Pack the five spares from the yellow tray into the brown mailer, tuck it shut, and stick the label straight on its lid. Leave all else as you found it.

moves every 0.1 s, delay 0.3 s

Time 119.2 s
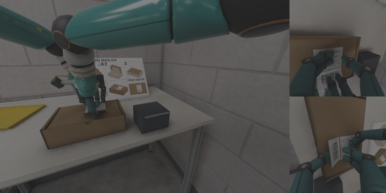C520 R454543335486591540469458585028t500474645i512520647m488520647e530484282 L451544353538591515585459532018t500518645i512483646m488483646e404470278

R501500497
R501500498
R501500498 L499506500499500500500
R501500497
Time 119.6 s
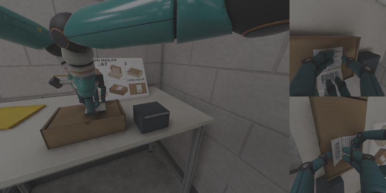C520 R455543334486591540469458585024t500478645i512520647m488520647e532484282 L451544353538591515585459532018t500518645i512483646m488483646e404470278

Li500492503
hold
Lm500494502
hold
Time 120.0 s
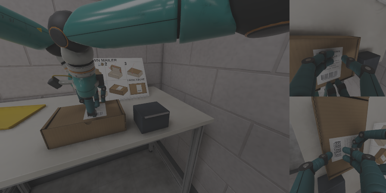C520 R455542333486591540469458585024t500478645i512520647m488520647e533484283 L451544353538591515585459532018t500518645i512483646m488483646e404470278

hold
hold
R499500502
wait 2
Lm500494502
hold
Lm500495503
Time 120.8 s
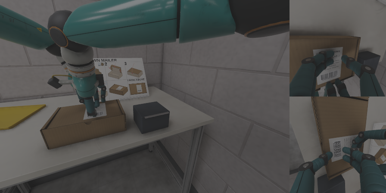C520 R455542333486591540469458585024t500478645i512520647m488520647e533484283 L451544353538591515585459532018t500518645i512483646m488482646e404470278

R500494500t500492500i500509500m500509500 L502506501
R501482498t500484500i500517500m500517500 L508505503500500500500i500492503
R509472497500500502500t500483500i500517500m500517500e517483507 L508505502501500500500
R523469498501499505500t500489500 L502506499501500500500
R538473500503497508500 L494506496i500495502
R550484501503495511500 L486506493m500497501
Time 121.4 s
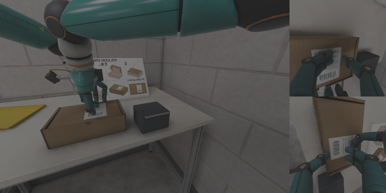C520 R455537332485591540469458585044t500469646i512529647m488530647e534482283 L453544354538591516585459532020t500518645i512481647m488481648e405470278

R553490502504495513500 L483505489i500495502
R549493502503495512500 L485505486500500500500m500495501
R539495501503496509500e555505490 L492506482
R528497501502498506500 L500506480500500501500m500494500e488490492
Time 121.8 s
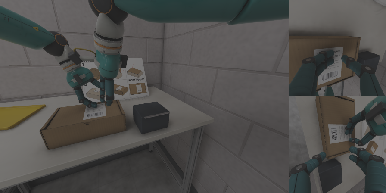C520 R472527332471586543471449581059t500461646i512537647m488538647e557479287 L450544352538591517585459532017t500518645i512483647m488484648e402469277

R516499501501499504500 L507506482e495490496
R507500501 L513506489
R501500501 L517506496i500493501
L520506502
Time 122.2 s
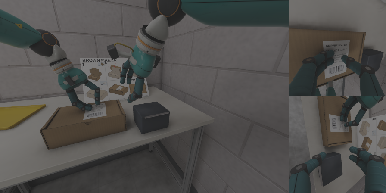C520 R487524332459579546474442577059t500461646i512537647m488538647e581482284 L448544346537591518586459531017t500518645i512484647m488483647e396466273

L521507503500500500500m500497501
L521507501
L518507494m500498502
L513507486500501500500i500496502
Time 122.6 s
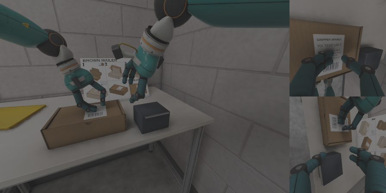C520 R488525332458579545475442577059t500461646i512537647m488538647e584482283 L455544346537591518586459531019t500518645i512482647m488481646e399464274

L505507482501501500500m500498502
L495507482
L487506484
L482506487m500494502
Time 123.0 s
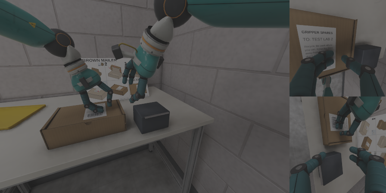C520 R488525332458579545475442577059t500461646i512537647m488538647e584482283 L461545343536591519586459530018t500518645i512482646m488484646e401463275

L480505490
L481505492m500492502
L485505494i500492503m500492503
L491505496m500491503
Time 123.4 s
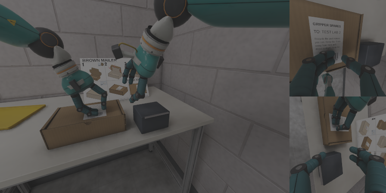C520 R488524332458579546475442577059t500461646i512537647m488538647e584482283 L456545338537591520586459530015t500518645i512485646m488486646e396461272

hold
Li500491502m500490503
hold
L498500497t500508500i500482501m500481502
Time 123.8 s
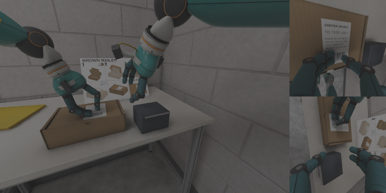C520 R488524332458579546475442577059t500461646i512537647m488538647e584482283 L452545336537591520586459530016t500518645i512484647m488485646e392461269

L498490496t500517500i500471500m500469501
L497478493501499501500t500520500i500465498m500463498
L493468488503498503500i500480498m500472497e490472485
L486469481506496505500i500498500m500497499e486467477
L477480474510495507500i500508500m500509500
